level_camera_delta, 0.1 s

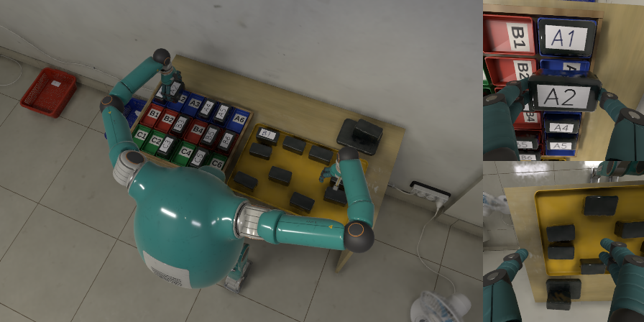R 275 1541 617, 1 100 0, -92 1 40, 111, tips 0 -65 145, 12 64 146, -12 64 146. L -419 1632 1142, 1 100 0, 41 -1 91, 94, tips 0 57 146, 12 -54 147, -12 -54 147. Base. Camera 1753, -6 90 42, 100 6 0

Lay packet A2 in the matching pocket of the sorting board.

R500500500t500500500m500500500 L501527502500499499485t500485501i500511500m500511500 B500500500
